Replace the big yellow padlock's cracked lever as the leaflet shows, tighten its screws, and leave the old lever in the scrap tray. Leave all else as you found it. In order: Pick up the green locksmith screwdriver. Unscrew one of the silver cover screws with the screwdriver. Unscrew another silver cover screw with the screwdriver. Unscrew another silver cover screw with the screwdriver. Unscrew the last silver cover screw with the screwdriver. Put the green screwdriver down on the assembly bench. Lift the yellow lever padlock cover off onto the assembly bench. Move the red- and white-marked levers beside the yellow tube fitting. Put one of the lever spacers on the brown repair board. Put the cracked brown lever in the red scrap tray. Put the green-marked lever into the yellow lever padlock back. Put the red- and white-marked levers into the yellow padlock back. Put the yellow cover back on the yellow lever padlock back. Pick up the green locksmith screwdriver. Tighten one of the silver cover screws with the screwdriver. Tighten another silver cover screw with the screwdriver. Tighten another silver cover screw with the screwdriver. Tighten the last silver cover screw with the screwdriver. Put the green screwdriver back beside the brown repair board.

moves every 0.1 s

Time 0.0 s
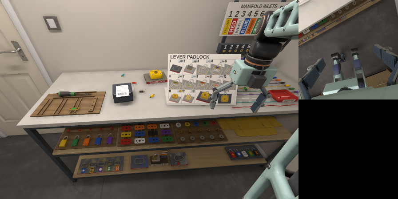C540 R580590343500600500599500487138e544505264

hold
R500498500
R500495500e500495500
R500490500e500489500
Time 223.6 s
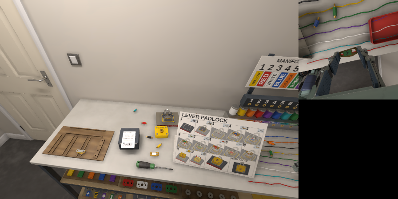C540 R685665321500600499599500489054e623567266

B499462500
B500463500
B500463501
B500464501
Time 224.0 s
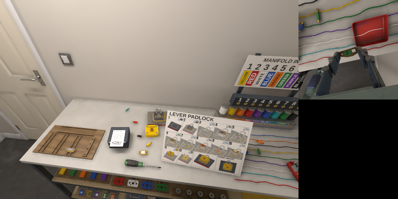C540 R685665320500600500599500489054e623567266

B500465500
B500468500
B499470500
B499473500
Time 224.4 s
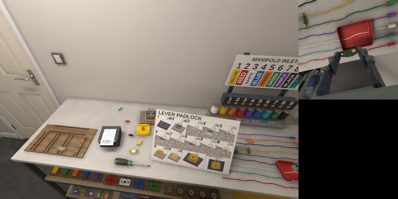C540 R685665321500600499599500489054e623567266

B500476500
B500480501
B500483501
B500488500
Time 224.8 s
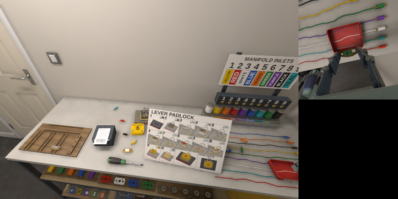C540 R685665321500600500599500489054e624567266

B500492499
hold
hold
hold
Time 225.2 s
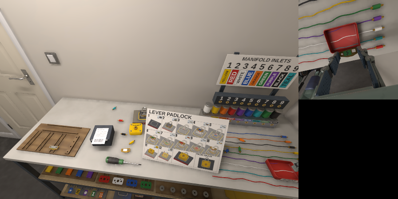C540 R685665321500600500599500489054e623567266

hold
hold
R497509508500501500500
R495518516500502500500
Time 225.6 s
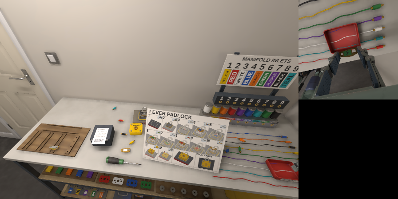C540 R685666322500600500599500489054e623567267

R494528520500503500500
R495533517501503499500
R497534509
R499531503
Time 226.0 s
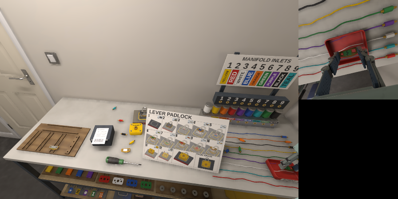C540 R683680328500600500599500485054e624575273

R500524501
R500518500
R500509500
hold
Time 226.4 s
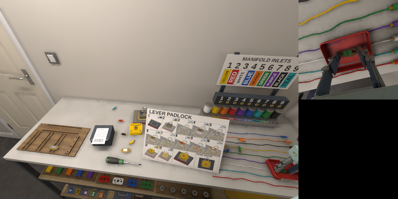C540 R682688328500600500599500485054e624580274

hold
R501500500500500500510
hold
R500500500
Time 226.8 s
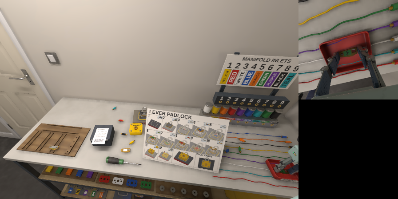C540 R683688329500600500599500485057e624580274

hold
hold
hold
R500488500
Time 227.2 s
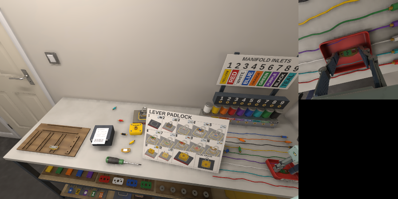C540 R683688328500600500599500485065e624580274

R498474500e499484494
R489464498e497471488
R478463496e493460484
R466465494e490455482
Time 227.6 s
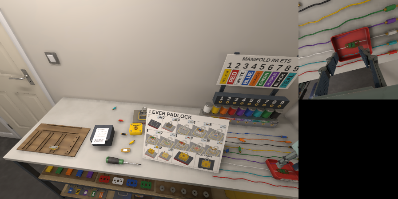C540 R676672328501600501599499485065e623568269

R456471493e487456482
R450481493
R447490494
R446497495499500502500
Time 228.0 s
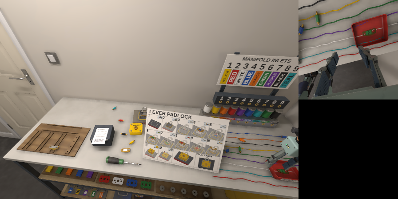C540 R655665325502600501599498485065e615549262

R446499495e485475496
R445500496e484477498
R446500496e483478501
R444501497e482478504
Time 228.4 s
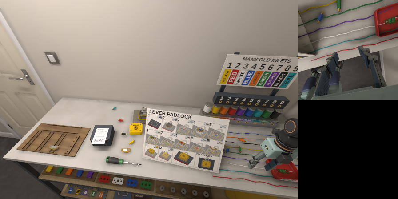C540 R634665323501600500599499485065e608537262

R445501498500500501503e482480506
R445500499e481482509
R446500500e481484512
R446500502e481486514
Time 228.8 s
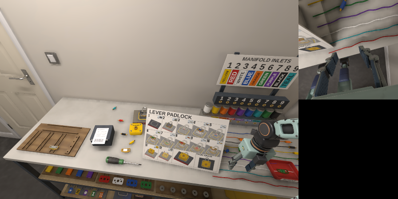C540 R610665323501600500599499485068e599529266

R446500504e481488517
R446500505e480489519
R447501506e480491521
R446501507e479493522
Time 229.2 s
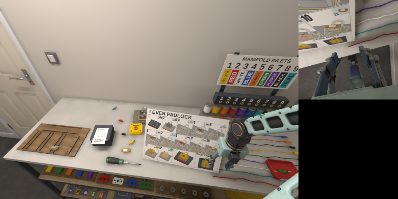C540 R586665325501600500599499485068e589523275

R446500508e479494522
R447500507e479495522
R446500507e477497523
R447500507e477498522
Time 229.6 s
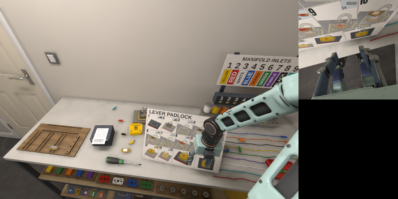C540 R559665329501600500599499485068e578520285

R447500507e477500522
R446500508e476501523
R447500508e476502522
R447500508e475504522
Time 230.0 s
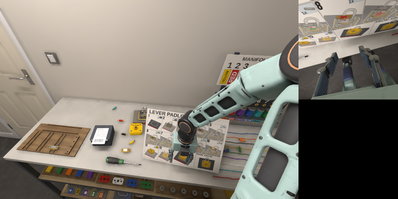C540 R539665332501600500599499485068e567520295

R446500507e474505522
R446500507e474507521
R445500508e474508521
R447500508
